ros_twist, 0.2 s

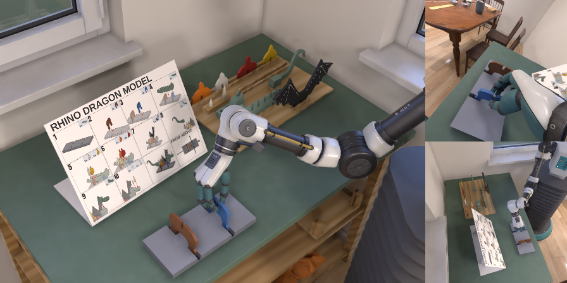R 563 -92 82, -16 20 -97, 76 65 1, 15, tips 15 32 125, 24 62 125, 6 62 125, -9 40 66, -21 39 59. Base. Camera 600 784 1152, -1 -72 -70, -100 -1 3

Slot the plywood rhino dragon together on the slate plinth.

twist: {linear: {x: -0.012, y: -0.030, z: 0.128}, angular: {x: -0.03, y: 0.00, z: -0.11}}
gripper: {position: 0.015}
thumb: {thumb_x: 0.000, thumb_y: 0.000, thumb_z: 0.000}
index: {index_x: 0.000, index_y: 0.000, index_z: 0.000}
middle: {middle_x: 0.000, middle_y: 0.000, middle_z: 0.000}
ring: {ring_x: 0.000, ring_y: 0.000, ring_z: 0.000}
little: {little_x: 0.000, little_y: 0.000, little_z: 0.000}
cmd_vel: {linear: {x: 0.000, y: 0.000}, angular: {z: 0.00}}
